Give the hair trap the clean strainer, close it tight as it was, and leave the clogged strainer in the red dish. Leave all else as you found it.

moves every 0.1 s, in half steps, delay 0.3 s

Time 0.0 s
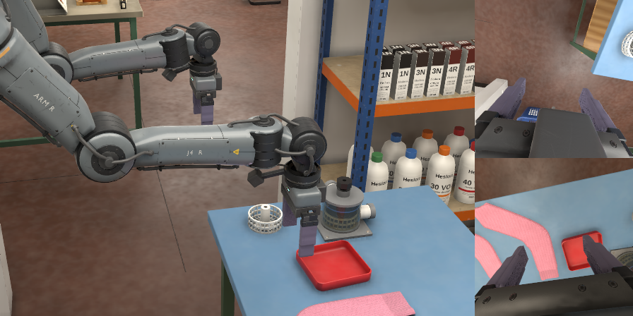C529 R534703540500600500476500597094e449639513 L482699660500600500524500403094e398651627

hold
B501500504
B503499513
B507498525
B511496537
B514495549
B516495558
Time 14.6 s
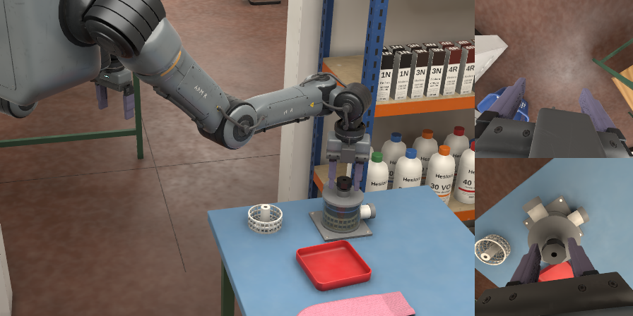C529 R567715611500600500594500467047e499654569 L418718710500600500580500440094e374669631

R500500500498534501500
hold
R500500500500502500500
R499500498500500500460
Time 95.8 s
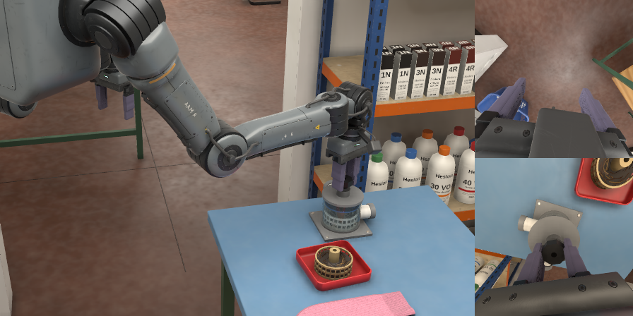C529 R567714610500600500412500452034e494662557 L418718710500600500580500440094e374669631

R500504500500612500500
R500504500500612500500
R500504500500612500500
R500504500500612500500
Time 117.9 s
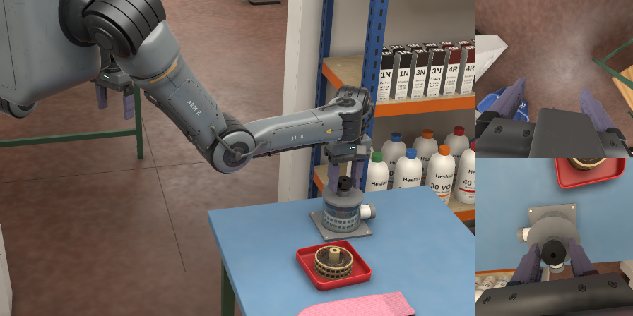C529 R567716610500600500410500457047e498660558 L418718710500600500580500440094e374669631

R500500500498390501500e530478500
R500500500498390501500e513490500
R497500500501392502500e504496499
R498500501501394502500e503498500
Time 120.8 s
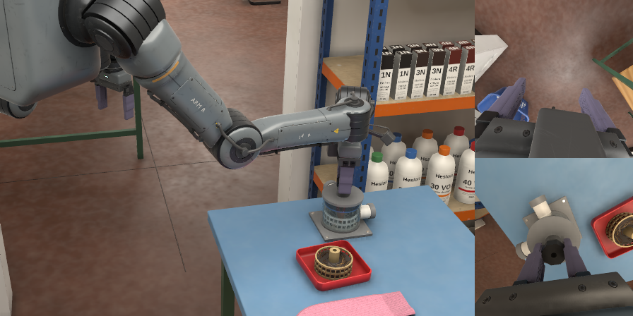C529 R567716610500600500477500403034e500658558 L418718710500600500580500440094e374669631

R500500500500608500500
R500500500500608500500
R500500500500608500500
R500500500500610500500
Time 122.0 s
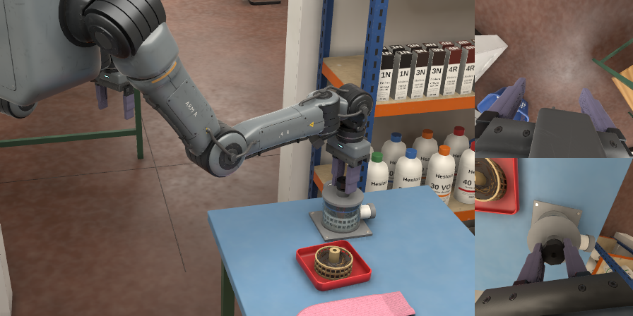C529 R567716611500600500449500586034e494662558 L418718710500600500580500440094e374669631

R498500501500608500500e511484521
R498500501500608500500
R498500501500608500500
R498500501500606500500
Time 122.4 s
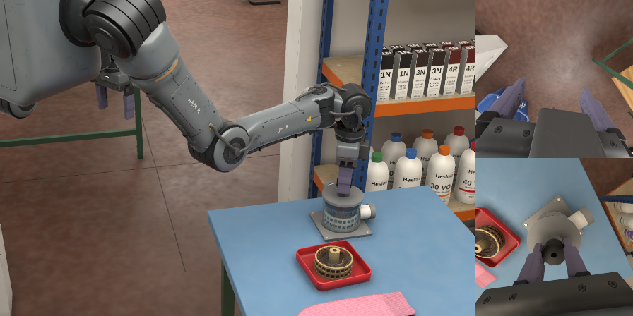C529 R567716610500600500529500596034e495661560 L419718710500600500580500440094e374669631

R498500501500608500500
R498500501500608500500
R498500501500608500500e506480528
R498500501500608500500e501492512
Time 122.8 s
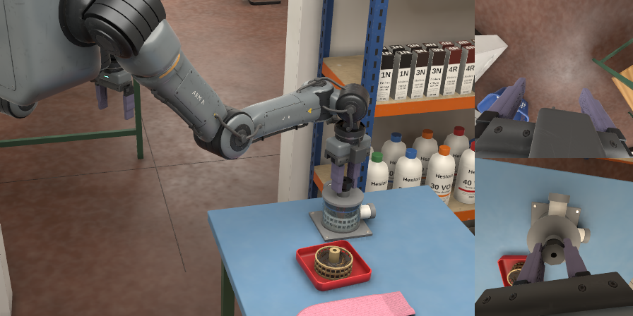C529 R567716610500600500594500534034e498656567 L418718710500600500580500440094e374669631

R498500501500606500500e500500500
R498500501500592500500e500500500
R500500500500576500500e500498503
R500500500500558500500e500498503
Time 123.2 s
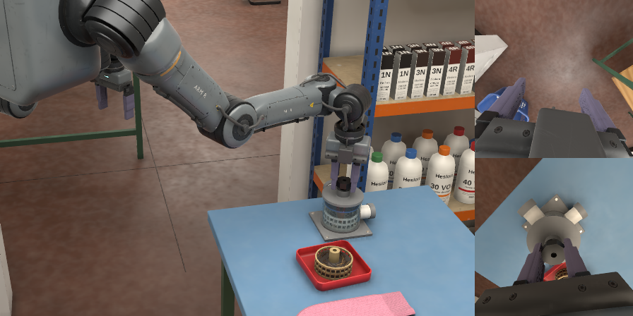C529 R567716610500600500593500464034e498653570 L418718710500600500580500440094e374669631

R500500500500542500500
R500500500500524500500e500502500
hold
hold
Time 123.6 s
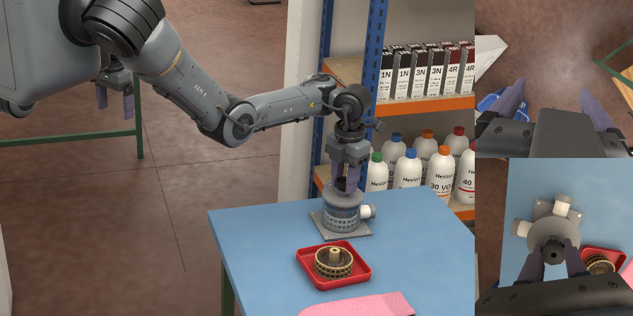C529 R567716610500600500563500422034e499653570 L418718710500600500580500440094e374669631

hold
R500500500500502500526
hold
hold
hold
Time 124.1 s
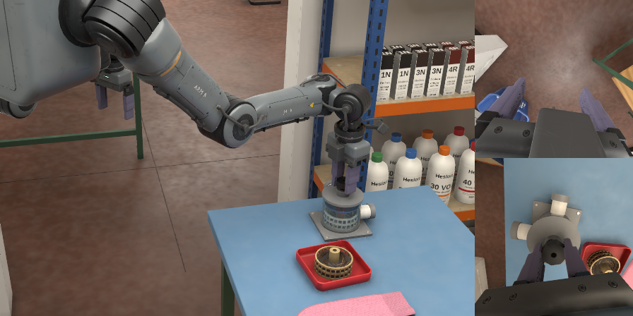C529 R567716610500600500558500419034e499653570 L418718710500600500580500440094e374669631

hold
hold
hold
hold
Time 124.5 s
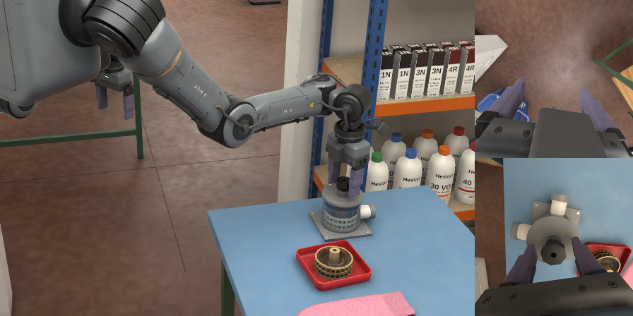C529 R567716610500600500558500418060e499653570 L418718710500600500580500440094e374669631

R501476502500492500500e510504480
R500452500500484500500e522510456
R496438491500478500500e528518431
R479436483501472502534e524522416
R456448468501468502500e510528404
R436468456501466502500e477540401
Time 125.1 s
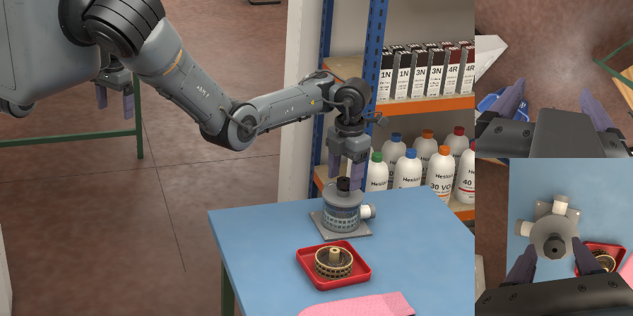C529 R567711611500600500562499422060e501654566 L418718710500600500580500440094e374669631

R424486447500466500500e444552410
R426494446500468500500e423550428
R442496457501474502500e429538453
R461496469501482502500e447524473
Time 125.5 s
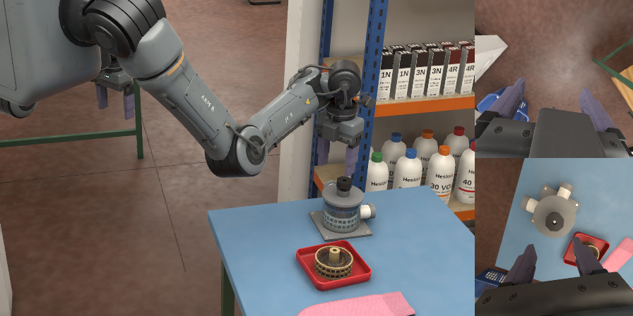C529 R556699603500600500581500441076e498664541 L419718710500600500580500440094e374669631

R481498485e470512487
R494500495e490504497
Re500502500
hold
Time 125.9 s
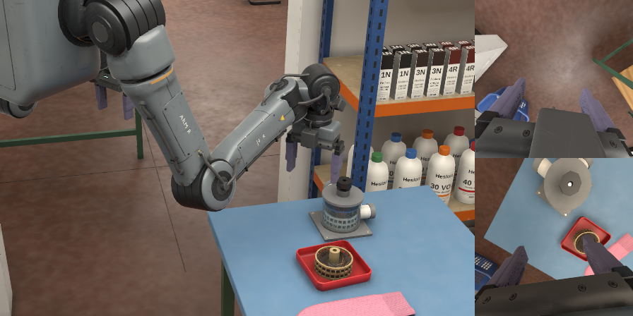C529 R545699594500600500590500456094e487669534 L418718710500600500580500440094e374669631

hold
hold
hold
hold
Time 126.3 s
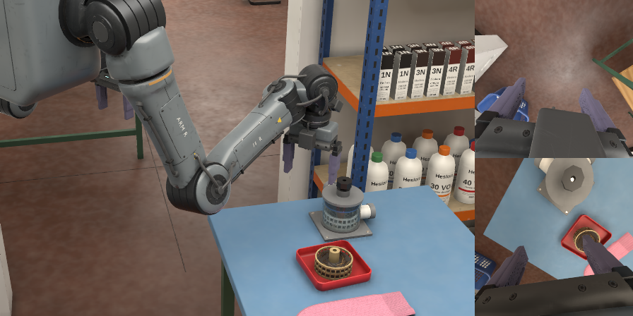C529 R545699594500600500589500455094e487670534 L418718710500600500580500440094e374669631

hold
hold
hold
hold
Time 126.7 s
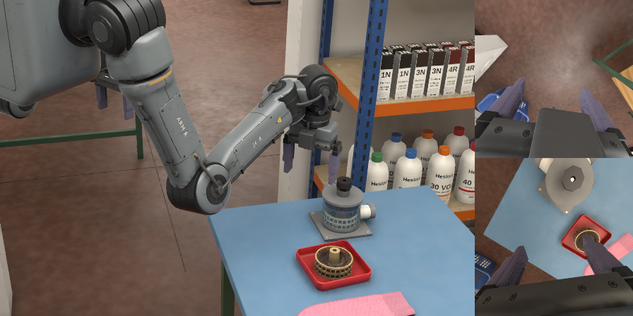C529 R545699594500600500589500455094e487670534 L418718710500600500580500440094e374669631

hold
hold
hold
hold
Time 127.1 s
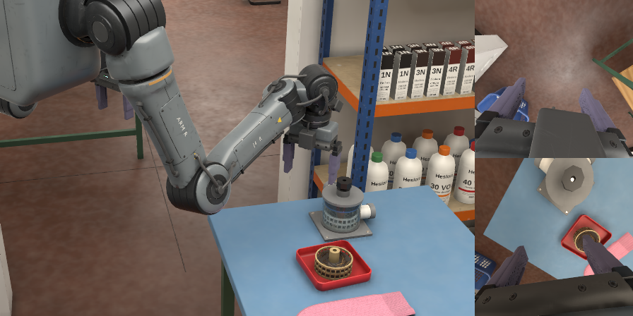C529 R545699594500600500589500455094e487670534 L418718710500600500580500440094e374669631

done
